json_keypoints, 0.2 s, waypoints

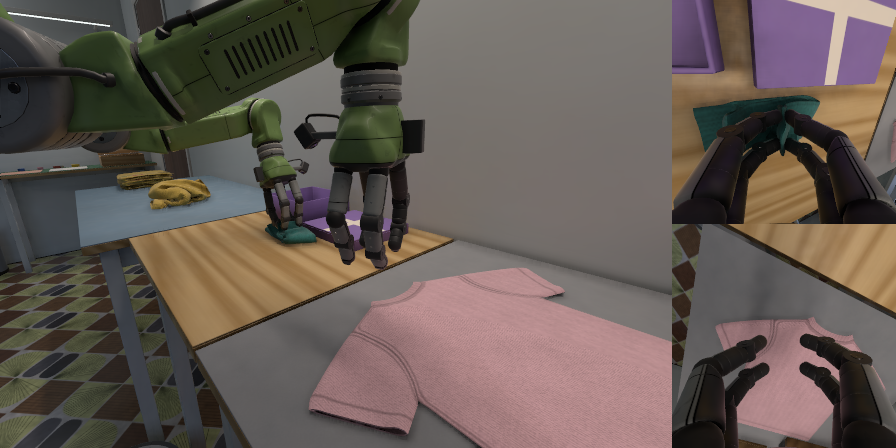R 459 -346 111, 0 0 -100, 86 52 1, 36, tips 18 -26 146, 18 26 147, -18 26 146, -18 -26 146. L 528 40 39, 3 -38 -93, 8 -92 38, 0, tips 19 7 148, 18 -9 147, -18 -10 147, -18 7 148. Base. Camera 242 -616 241, 51 81 -28, 84 -54 -4
{"right": {"points": [458.5, -346.4, 231.3, 435.0, -360.3, 111.1, 482.8, -331.5, 111.4], "thumb": [18.3, -26.1, 146.1], "index": [18.4, 25.7, 146.5], "middle": [-18.4, 26.1, 146.0], "ring": [-18.4, -25.9, 146.3]}, "left": {"points": [524.7, 85.4, 150.3, 529.2, 31.0, 43.0, 527.6, 49.4, 35.4], "thumb": [19.0, 6.7, 147.9], "index": [18.4, -9.2, 147.1], "middle": [-18.4, -9.6, 146.6], "ring": [-18.4, 6.8, 147.7]}, "base": [0.0, 0.0, 0.000]}

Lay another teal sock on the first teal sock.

{"right": {"points": [458.4, -346.4, 231.3, 435.0, -360.3, 111.2, 482.6, -331.6, 111.5], "index": [18.4, 25.9, 146.5], "middle": [-18.4, 26.2, 146.0], "ring": [-18.4, -26.0, 146.3]}, "left": {"points": [523.6, 93.7, 148.7, 528.0, 39.4, 41.3, 526.4, 57.8, 33.7], "thumb": [18.8, -30.9, 120.9], "index": [18.4, 38.9, 107.6], "middle": [-18.4, 37.2, 108.9], "ring": [-18.4, -41.3, 106.2]}}
